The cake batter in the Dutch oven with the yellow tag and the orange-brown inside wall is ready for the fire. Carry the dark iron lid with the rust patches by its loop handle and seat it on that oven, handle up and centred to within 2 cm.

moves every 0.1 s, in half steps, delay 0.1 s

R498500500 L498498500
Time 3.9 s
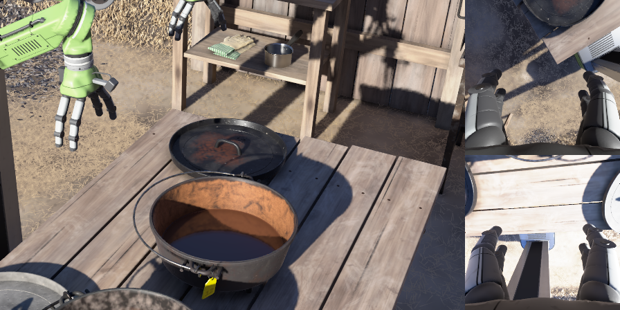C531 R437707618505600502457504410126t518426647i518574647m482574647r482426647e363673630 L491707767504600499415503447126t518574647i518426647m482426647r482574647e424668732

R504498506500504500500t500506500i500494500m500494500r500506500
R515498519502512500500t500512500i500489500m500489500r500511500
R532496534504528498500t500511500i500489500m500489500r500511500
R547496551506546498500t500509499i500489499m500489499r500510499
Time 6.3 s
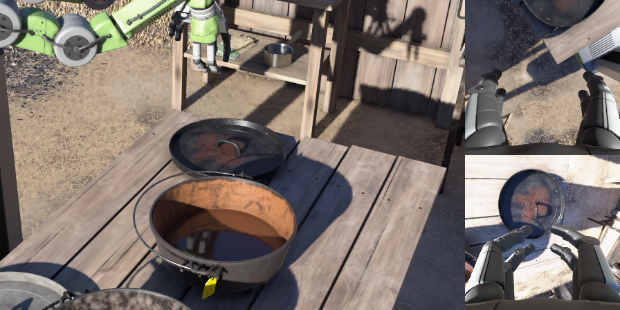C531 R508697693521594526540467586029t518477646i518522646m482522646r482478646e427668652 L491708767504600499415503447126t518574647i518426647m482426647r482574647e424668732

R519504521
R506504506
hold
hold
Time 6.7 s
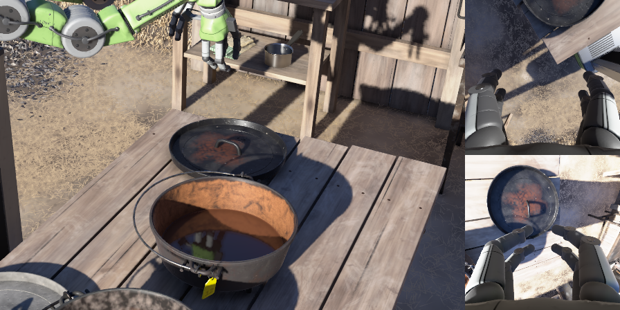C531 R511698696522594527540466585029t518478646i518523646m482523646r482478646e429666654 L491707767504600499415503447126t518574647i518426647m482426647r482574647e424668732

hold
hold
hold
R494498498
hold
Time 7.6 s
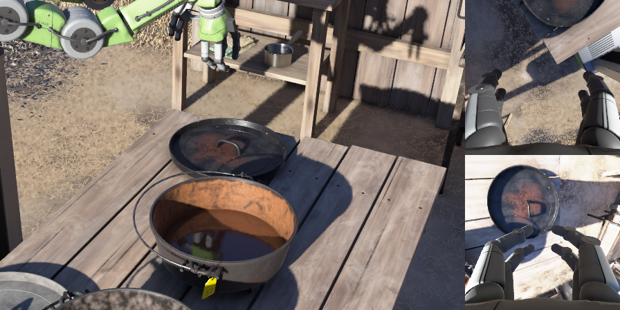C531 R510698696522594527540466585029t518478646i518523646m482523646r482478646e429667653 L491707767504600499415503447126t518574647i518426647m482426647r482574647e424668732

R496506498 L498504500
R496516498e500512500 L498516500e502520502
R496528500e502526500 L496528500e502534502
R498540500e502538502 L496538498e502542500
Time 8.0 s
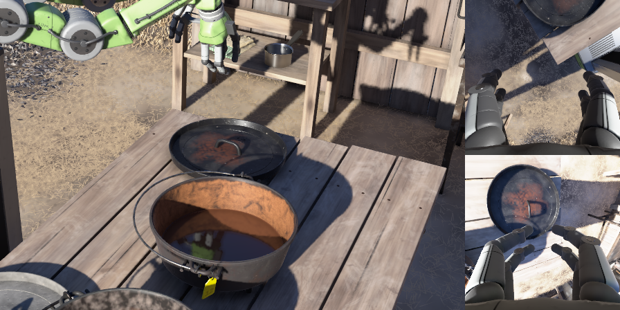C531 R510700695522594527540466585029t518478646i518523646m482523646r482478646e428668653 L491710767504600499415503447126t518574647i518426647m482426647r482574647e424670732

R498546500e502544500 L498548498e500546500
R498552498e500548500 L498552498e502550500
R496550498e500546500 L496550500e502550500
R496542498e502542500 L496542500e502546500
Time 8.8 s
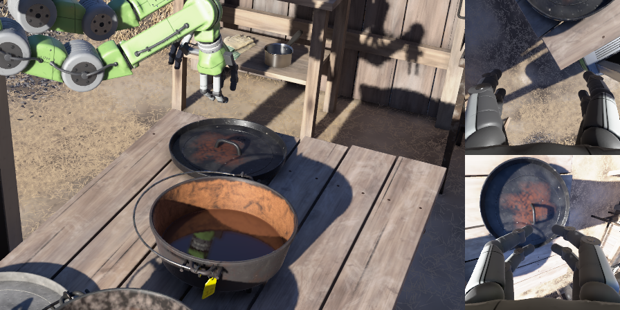C531 R510722696522594527540466585029t518478646i518523646m482523646r482478646e428689653 L491732767504600499415503447126t518574647i518426647m482426647r482574647e424692732

R498540498e504542500 L498540500e502544500
R496540498e502542500 L496542500e502544500
R496540500e502540502 L496540500e502542500
R496538500e502540502 L498538498e502542500
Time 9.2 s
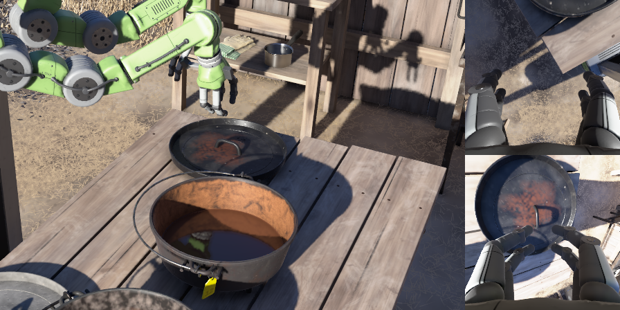C531 R510730696522594527540466585029t518478646i518523646m482523646r482478646e428696653 L491740767504600499415503447126t518574647i518426647m482426647r482574647e424699732

R498538500e504540502 L498540498e502542500
R498542498e502542500 L498542500e502544500
R498540498e502540500 L498538500e502542502
R496530498e504536502 L498528500e502536502
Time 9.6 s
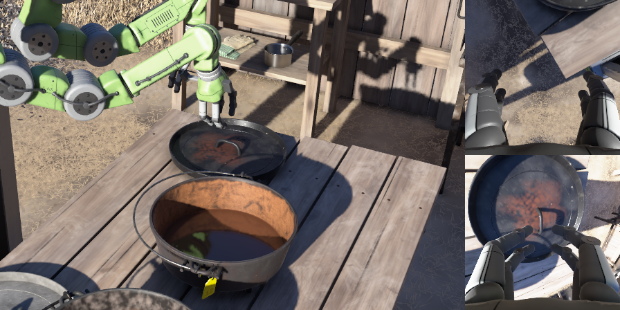C531 R510739696522594527540466585029t518478646i518523646m482523646r482478646e428705653 L491749767504600499415503447126t518574647i518426647m482426647r482574647e424708732

R496516500e504524502 L496518498e502524500
R498506500e504510502
hold
L498498500
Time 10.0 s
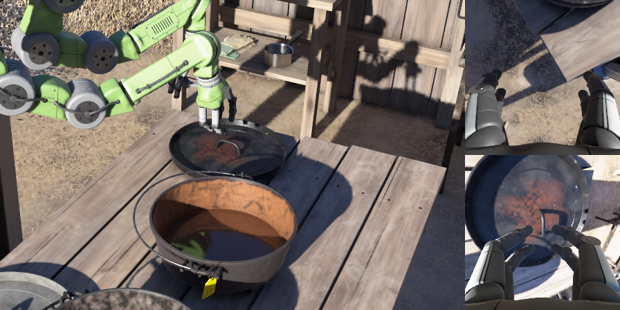C531 R510742696522594527540466585029t518478646i518523646m482523646r482478646e429711653 L491752767504600499415503447126t518574647i518426647m482426647r482574647e424713732

hold
hold
R500512502
R506526506500502500500
R509540511500504500500
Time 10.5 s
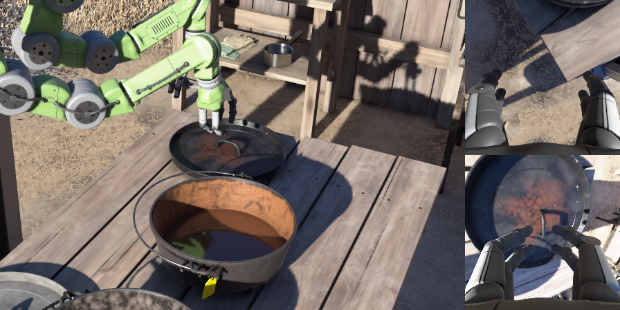C531 R511745696522594527540466585029t518478646i518523646m482523646r482478646e429711653 L491752767504600499415503447126t518574647i518426647m482426647r482574647e424713732

R513546513500504500500
R513550513500504498500
R511546513
R507540510
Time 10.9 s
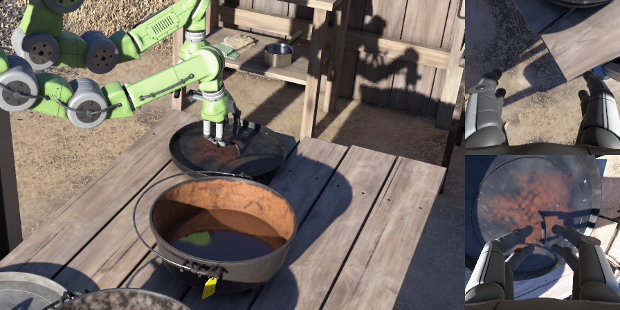C531 R514755699523594526543466584029t518478646i518523646m482523646r482478646e429711655 L491752767504600499415503447126t518574647i518426647m482426647r482574647e424713732

R504532508
R504522506
R502514504
R498510502500500500500
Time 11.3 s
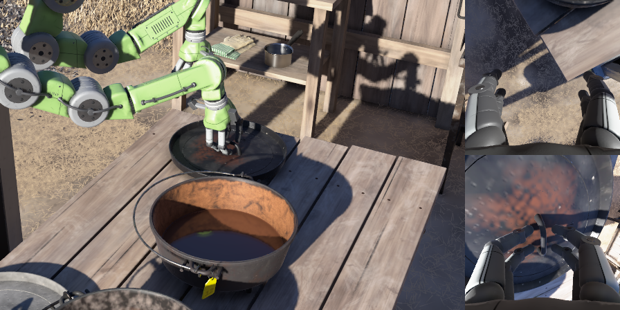C531 R516761701523594527543466584027t518479646i518523646m482523646r482478646e430711656 L491752767504600499415503447126t518574647i518426647m482426647r482574647e424713732

Rt500498501
Rt500497501
Rt500496501
Rt500499501i500498500m500498500r500502500
Rt500502501i500496500m500496500r500504500
hold
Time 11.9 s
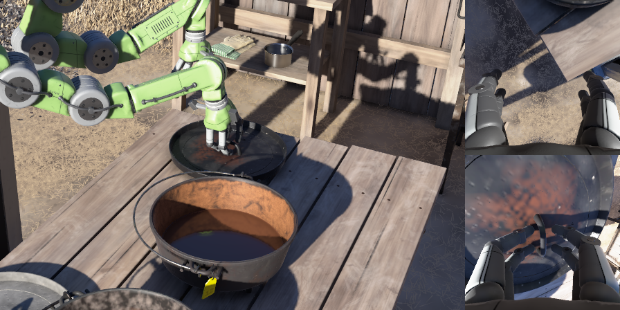C531 R516761701523594527543466584027t518480645i518523646m482523646r482478646e430710656 L491752767504600499415503447126t518574647i518426647m482426647r482574647e424713732

Rt500502501i500496500m500496500r500504500
Rt500502501i500496500m500496500r500504500
Ri500496500m500496500r500504500
Rt500502501i500496500m500496500r500504500
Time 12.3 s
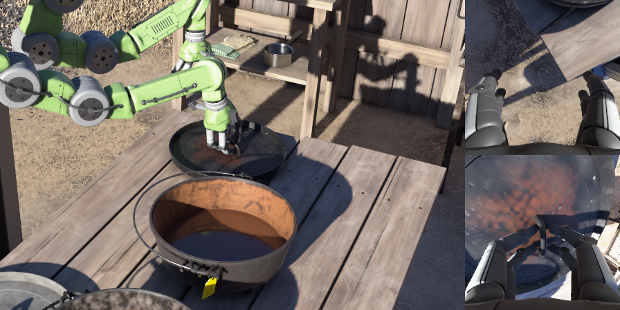C531 R516762701523594527543466584016t518485645i518518646m482518646r482483646e430711656 L491752767504600499415503447126t518574647i518426647m482426647r482574647e424713732

Rt500502501i500496500m500496500r500504500
Rt500502501i500496500m500496500r500504500
Rt500502501i500496500m500496500r500504500
Rt500502501i500496500m500496500r500504500
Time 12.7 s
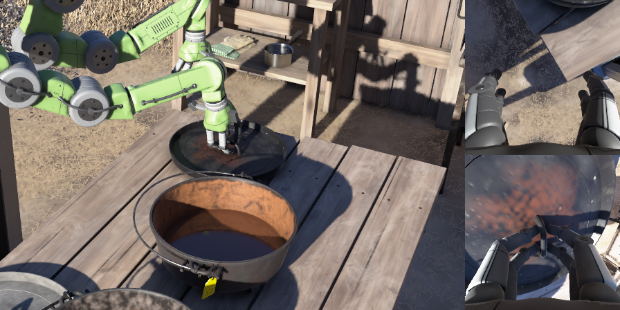C531 R516762701523594527543466584008t518490645i518513646m482513646r482487646e430711656 L491752767504600499415503447126t518574647i518426647m482426647r482574647e424713732

Rt500498501i500496500m500496500r500504500
Ri500496500m500496500r500504500
Ri500496500m500496500r500504500
Ri500496500m500496500r500504500
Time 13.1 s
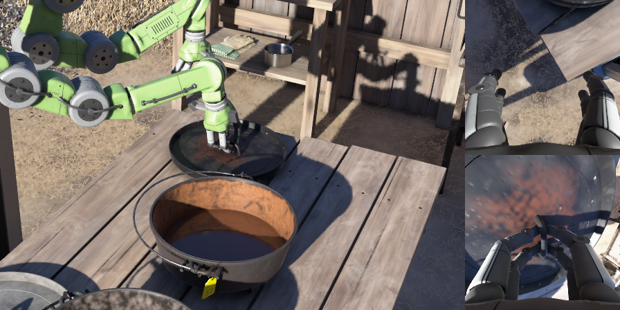C531 R516762701523594527543466584001t518491646i518508646m482508646r482492646e430711656 L491752767504600499415503447126t518574647i518426647m482426647r482574647e424713732

Rt500502500i500495498m500495498r500505498
Rt500512495i500483490m500482490r500518490
R498498498t500522488i500470479m500468478r500532478
Rt500524485i500466475m500465474r500535474
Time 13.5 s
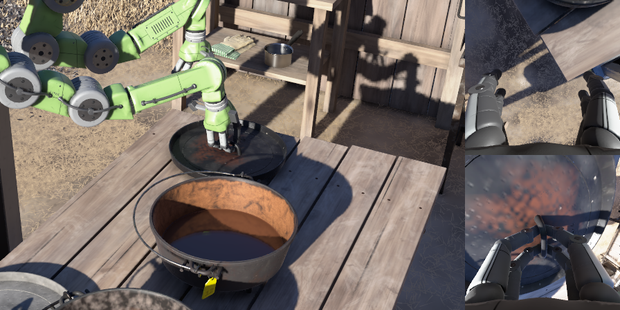C531 R516762701523594527543466584000t518492645i518505645m482506646r482495646e430711656 L491752767504600499415503447126t518574647i518426647m482426647r482574647e424713732

R498492498t500525483i500465473m500463472r500536472
Rt500519487i500470477m500465474r500535474
R496486498t501523485i500468475m500464473r500536473
R496482500t501524484i500466474m500463471r500537471
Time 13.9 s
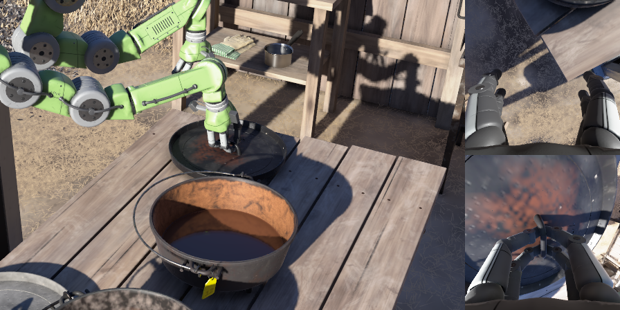C531 R516762701523594526543466584000t518495644i518502644m482505645r482496645e430711656 L491753767504600499415503447126t518574647i518426647m482426647r482574647e424713732

R496478500t501494503i500506503m500503502r500499502
R496472500t500503499i500493497m500491496r500509496
R498460500t500513493i500479487m500477486r500523486
R498452498t500527481i500464471m500464472r500539469
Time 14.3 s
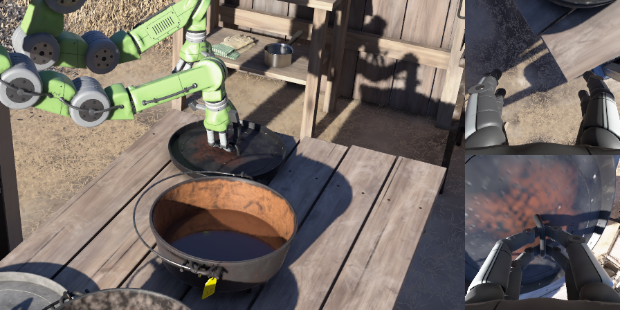C531 R516761701522594526543466584000t518493646i518503645m482505646r482494647e430711656 L491753767504600499415502447126t518574647i518426647m482426647r482574647e424713732

R500436498i500465471m500463470r500540467
R502422500r500540468
R498406498t501527482i500466472m500465471
R494416498
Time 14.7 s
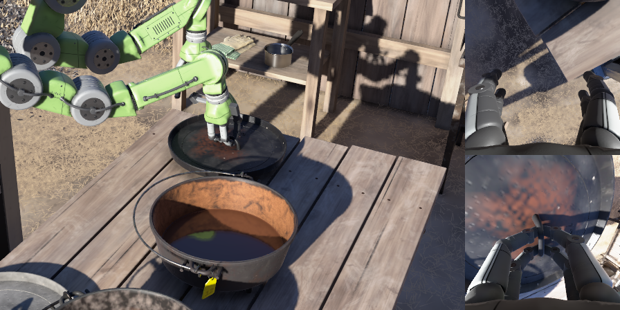C531 R516754701522594526543466584000t518492645i518501644m482502645r482494647e431709656 L491752767504600499415502447126t518574647i518426647m482426647r482574647e424713732

R496434498
R494458498
R496468498
R496472498
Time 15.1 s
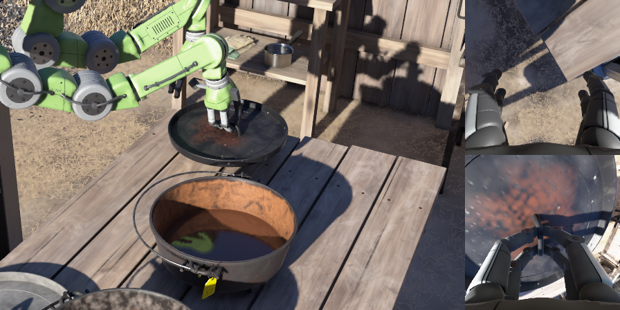C531 R516746701523594527543466584000t518492646i518501644m482502645r482493647e431707656 L491753767504600499415502447126t518574647i518426647m482426647r482574647e424713732

hold
hold
R494464494
R495450488
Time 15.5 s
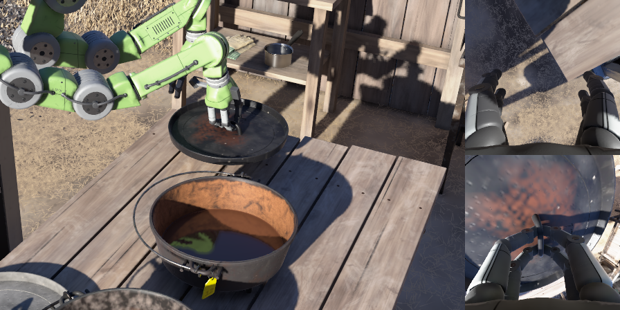C531 R516745701522594527543466584000t518492646i518501644m482502645r482493647e432706656 L491753767504600499415502447126t518574647i518426647m482426647r482574647e424713732

R495432482500502498500
R496422474500506498500
R494408464500510498500
R493398447498516500500
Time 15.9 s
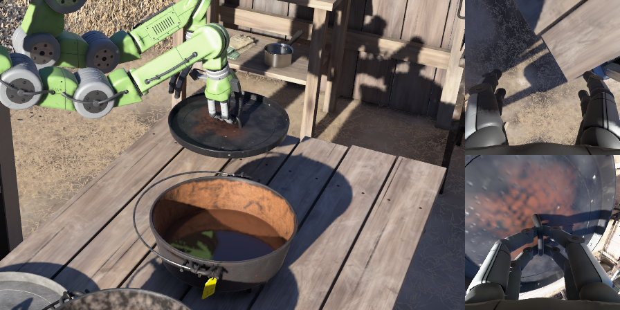C531 R516737698523594527545465583000t518491646i518501644m482502645r482493647e432705655 L491753767504600499415502447126t518574647i518426647m482426647r482574647e424713732

R494400432498520500500
R493410415498524500500
R492432401498528500500
R492448393498530500500
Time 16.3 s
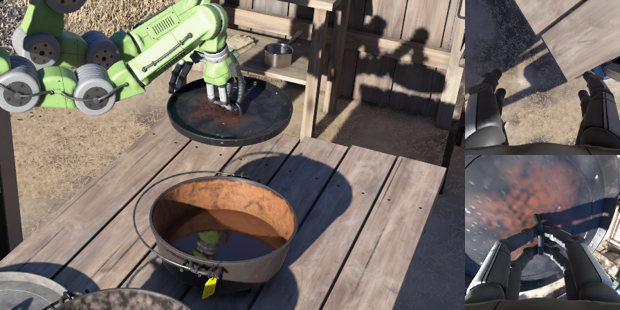C531 R516721684527594523556466576000t518491646i518501644m482502645r482493647e434700651 L491753767504600499415502447126t518574647i518426647m482426647r482574647e424713732

R492468391498530500500
R493476389498532500500
R492480391498532500500
R492480391498534500500
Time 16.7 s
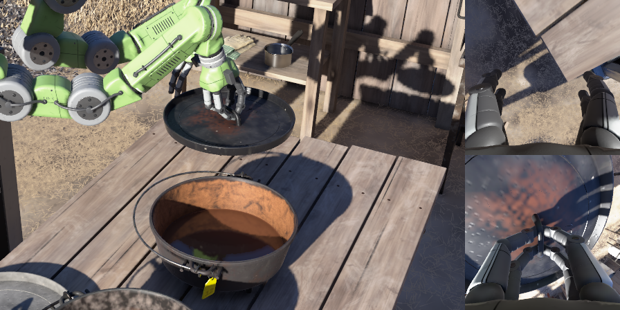C531 R516717661531594516571466561000t518491646i518501644m482502645r482493647e433702641 L491753767504600499415502447126t518574647i518426647m482426647r482574647e424713732

R492480393498534500500
R492480393498534500500
R492478391498532500500
R492480391498532500500
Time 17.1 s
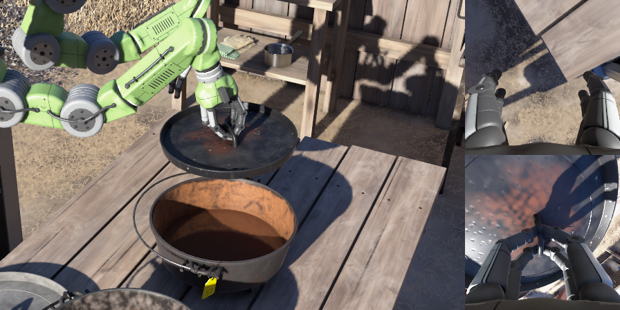C531 R516717638534594508584466542000t518492646i518501644m482502645r482493647e432704632 L491753767504600499415502447126t518574647i518426647m482426647r482574647e424713732

R492480391498530500500
R492480391498528500500
R492482395498526498500
R492484399498522498500
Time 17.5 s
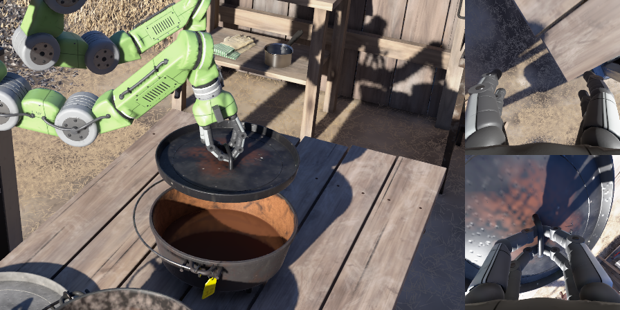C531 R516717614534594500592467522000t518492646i518501644m482502645r482493647e432704622 L491753767504600499415503447126t518574647i518426647m482426647r482574647e424713732

R491486409498518500500
R493488421498514500500
R492490437498508500500
R493490451
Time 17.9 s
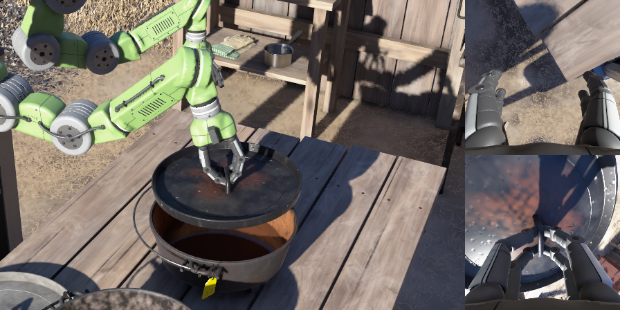C531 R516719594534594494594467509000t518492646i518501644m482502645r482493647e432704613 L491752767504600499415503447126t518574647i518426647m482426647r482574647e424713732

R492486463
R493484476
R493480490
hold
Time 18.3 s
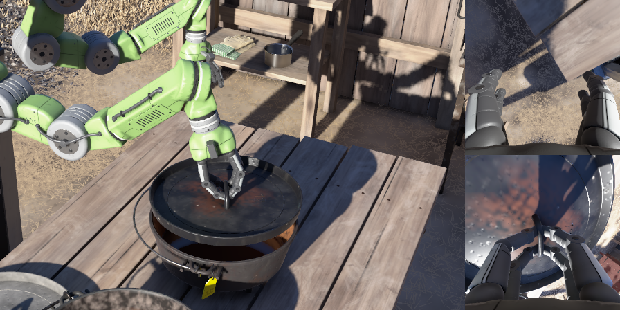C531 R516721585534594494594467508000t518491646i518501644m482502645r482493647e432704609 L491752767504600499415503447126t518574647i518426647m482426647r482574647e424713732

hold
hold
hold
hold
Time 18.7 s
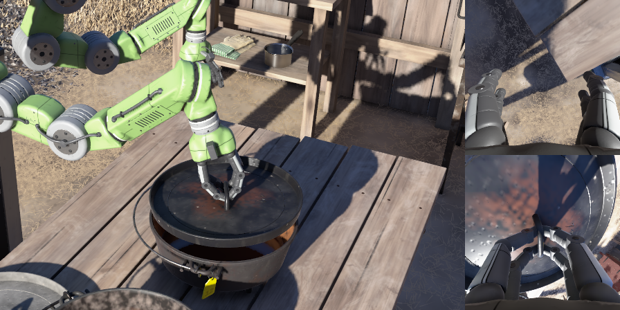C531 R516721584534594494594467508000t518491646i518501644m482502645r482493647e432704608 L491752767504600499415503447126t518574647i518426647m482426647r482574647e424713732

hold
R492474504
hold
hold
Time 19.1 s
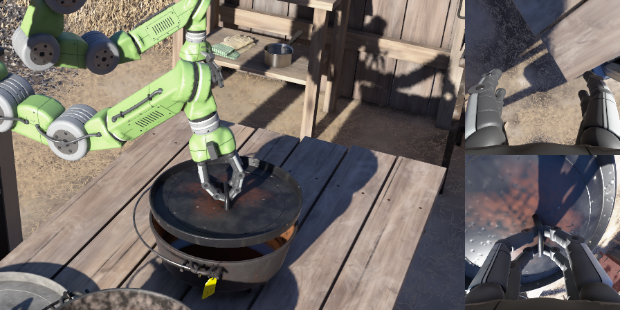C531 R516721584534594494594467508000t518491646i518501644m482502645r482493647e432704608 L491752767504600499415503447126t518574647i518426647m482426647r482574647e424713732

R492478504
hold
hold
R492488504
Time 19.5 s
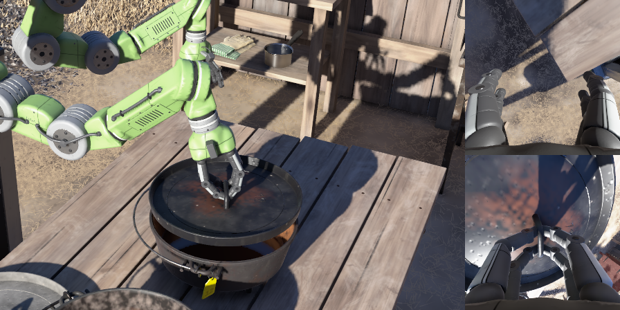C531 R515720585534594494594467508000t518491646i518501644m482502645r482493647e432704609 L491752767504600499415503447126t518574647i518426647m482426647r482574647e424713732

R490498503
R488508503
R490508501
R492506502
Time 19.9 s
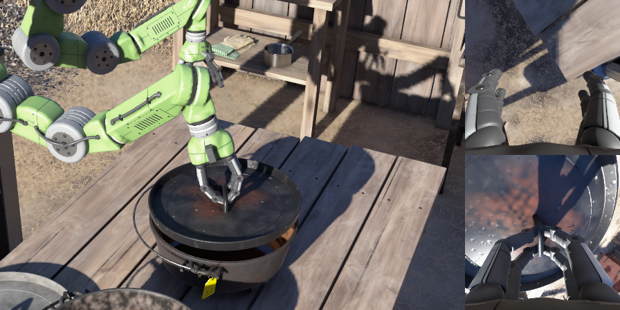C531 R515724585534594494594467509000t518491646i518501644m482502645r482493647e431706609 L491752767504600499415503447126t518574647i518426647m482426647r482574647e424713732

R494504502
R494502502
R494498502
R492494502
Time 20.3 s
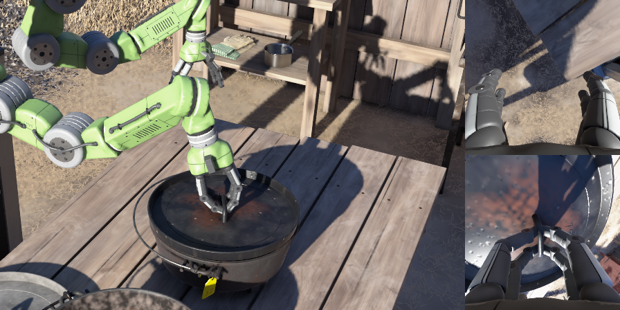C531 R515730585534594494594467508000t518492646i518501644m482502645r482493647e429709609 L491752767504600499415503447126t518574647i518426647m482426647r482574647e424713732

R492496502
R492498502
Rt500529481i500465472m500464471r500542467
hold
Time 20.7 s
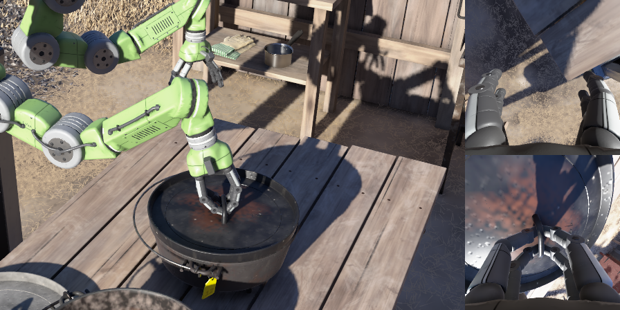C531 R515730585534594494594466509000t518492646i518501644m482502645r482493647e429710609 L491752767504600499415503447126t518574647i518426647m482426647r482574647e424713732

hold
R498508500t501516492i500483489m500481488r500524485
R498504500t501500500i500504501m500503501r500501499
R496496500t500493501i500511502m500510502r500494500
R496492500t500487501i500516502m500515502r500488500
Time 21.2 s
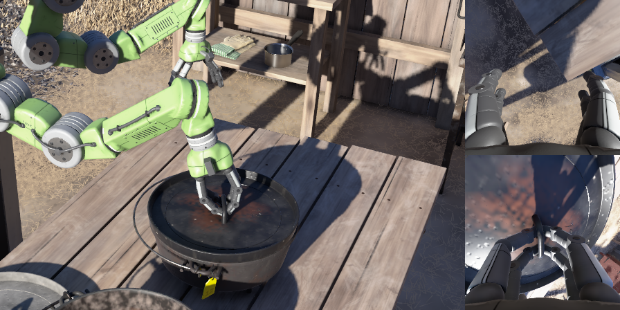C531 R515730585534594494594466509000t518491646i518504645m482504645r482492647e429710609 L491752767504600499415503447126t518574647i518426647m482426647r482574647e424713732

R496492500t500482500i500519501m500519501r500483499
R496492500t500482500i500520501m500520500r500477499
R496490500t500481500i500520501m500520500r500480500
R494488500t500478499i500519500m500519500r500482500
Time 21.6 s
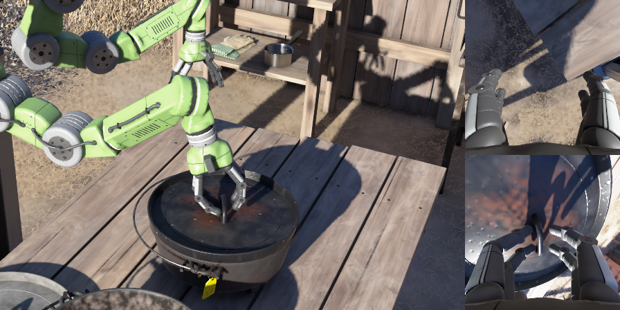C531 R515729585534594493594467509032t518474646i518522646m482522647r482476646e430709609 L491752767504600499415503447126t518574647i518426647m482426647r482574647e424713732

R490482499t500482500i500518500m500517500r500485500
R486472501t500492500r500490500
R480456505t500500501
R472444506m500503500
